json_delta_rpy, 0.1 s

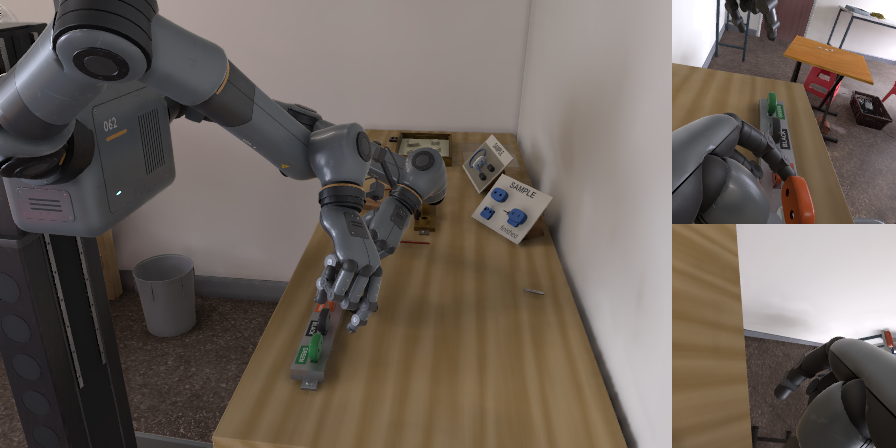R 520 -199 153, -36 -23 -90, 68 -72 -9, 35, tips 17 11 124, 27 81 125, 6 44 75, -13 40 67. L 474 86 92, -74 -7 -67, -21 97 13, 26, tips 16 -17 123, 26 -73 125, 6 -45 63, -14 -42 56. Base. Camera 683 -889 592, -21 89 -40, 98 22 -2

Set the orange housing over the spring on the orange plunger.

{"left": {"position": {"x": -0.1, "y": -18.9, "z": -3.8}, "rotation": {"roll": -0.9, "pitch": 2.6, "yaw": -0.5}, "grip": 0.11}}
